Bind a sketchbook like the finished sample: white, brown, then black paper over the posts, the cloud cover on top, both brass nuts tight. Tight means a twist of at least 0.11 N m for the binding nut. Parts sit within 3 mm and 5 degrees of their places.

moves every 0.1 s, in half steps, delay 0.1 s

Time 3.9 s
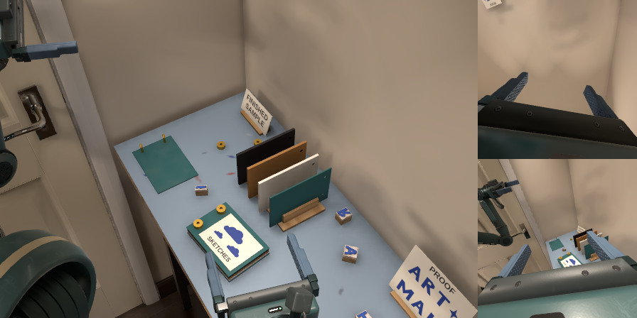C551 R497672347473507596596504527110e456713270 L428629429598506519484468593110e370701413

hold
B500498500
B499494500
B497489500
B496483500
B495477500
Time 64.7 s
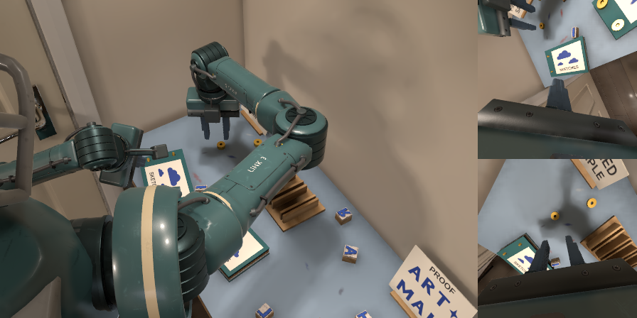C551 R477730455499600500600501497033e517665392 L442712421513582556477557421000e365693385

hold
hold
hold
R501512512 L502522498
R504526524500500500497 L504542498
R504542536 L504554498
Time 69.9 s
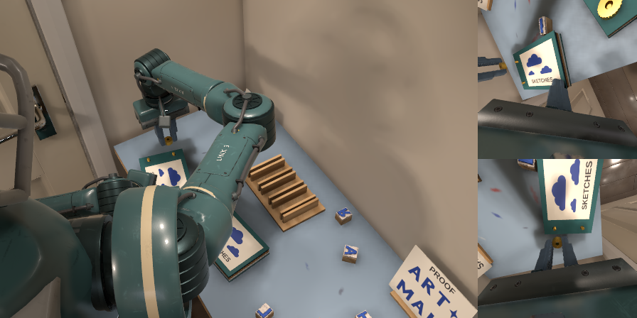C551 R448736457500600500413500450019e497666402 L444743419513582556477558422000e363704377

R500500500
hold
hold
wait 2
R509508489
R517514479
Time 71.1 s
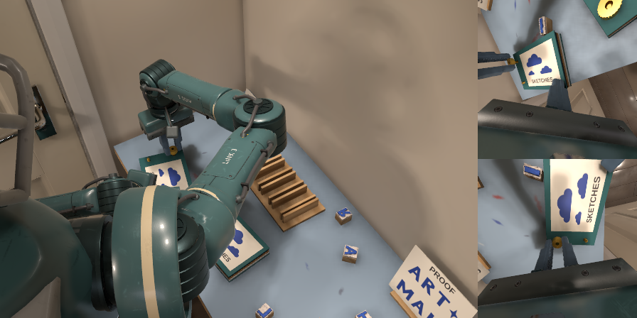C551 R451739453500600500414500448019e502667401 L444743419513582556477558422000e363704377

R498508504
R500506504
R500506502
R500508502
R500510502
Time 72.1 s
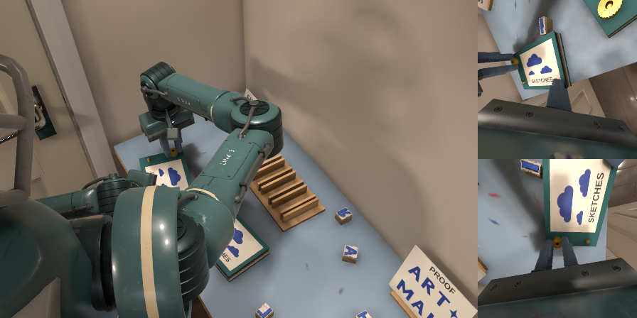C551 R450741454500600500414500448019e500669401 L444743419513581556477558422000e363704377

hold
hold
R500504500
R500506500
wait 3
R502506500500548500500
R502506500500598500500
R502506500500624500500e500502500
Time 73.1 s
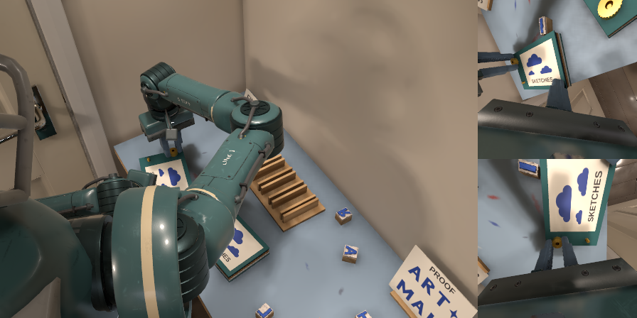C551 R450741454500600500409500459019e501669401 L444743419513582556477558422000e363704377

R502506500500626500500
R502506500500626500500
R502506500500624500500
R502506500500626500500
R502506500500626500500
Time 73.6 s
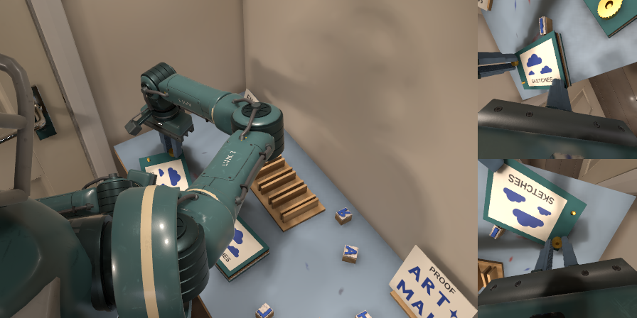C551 R450741454500600500422500563019e501669400 L444743419513582556477558422000e363704377

R502506500500626500500
R502506500500626500500
R502506500500626500500
R502506500498624500500
R502506500498624500500
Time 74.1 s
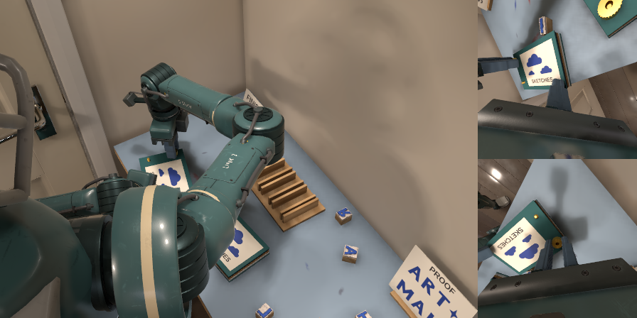C551 R450741454500600501523499597019e501671400 L444743419513582556477558422000e363704377

R502506500500626500500
R502506500500626500500
R502506500498626500500
R502506500498626500500
R502506500500626500500
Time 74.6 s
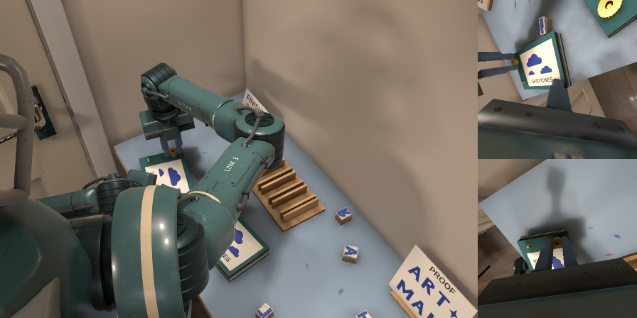C551 R450741454500600500598500521019e501674399 L444743419513582556477558422000e363704377

R502506500500626500500
R502506500498626500500e498504500
R502506500498624500500
R502506500500624500500
R502506500500626498500
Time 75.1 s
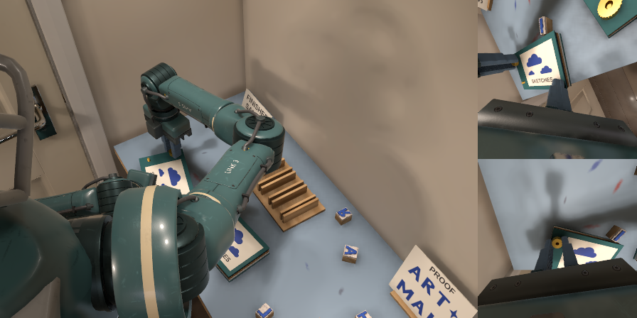C551 R450741454500600500562501421019e501675399 L444743419513582556477558422000e363704377

R502506500498626500500
R502506500498626500500
R502506500500618500500
R502504500500576498500
R502504500498530500500
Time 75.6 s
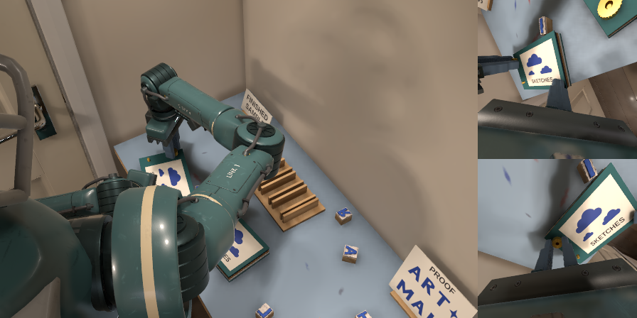C551 R450741454500600501458501409019e500678398 L444743419513582556477558422000e363704377

hold
hold
R502504500500500500510
R502504500500500500508
R500502500
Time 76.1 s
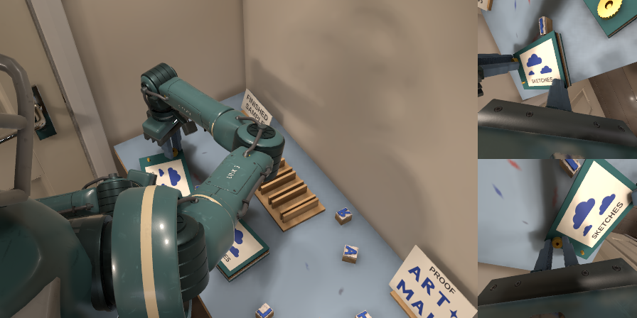C551 R451742454500600500446500416025e500679397 L444743419513582556477558422000e363704377

hold
R500500500498492500500
R500500500498450500500
R500500500500406500500
R500500502502382500500
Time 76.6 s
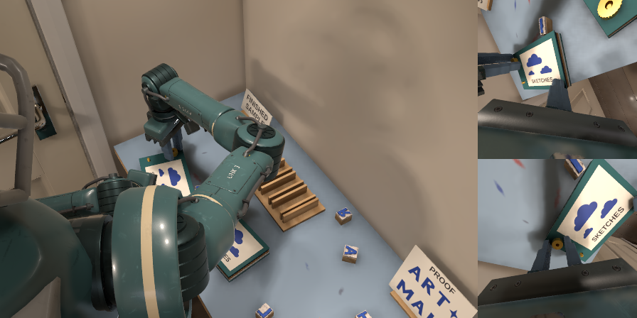C551 R451742453500600500459500409027e500679398 L444743419513582556477558422000e363704377

R500500502500376500500
R500502500500376500500
R500500500500376500500
R500500500500376500500
R500500500500376500500
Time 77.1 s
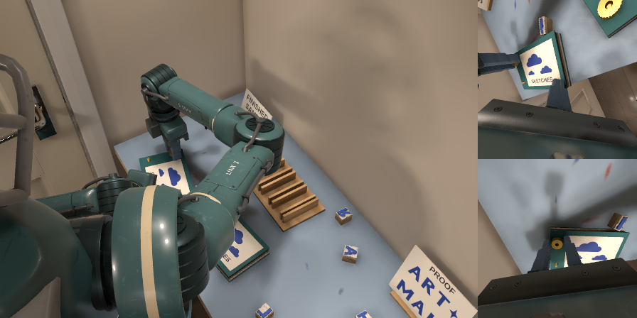C551 R451742453500600500562500422027e501676398 L444743419513582556477558422000e363704377

R500502500500376500500
R500500502500376502500
R500500502500376502500
R500500500500376500500
R500500500500376500500
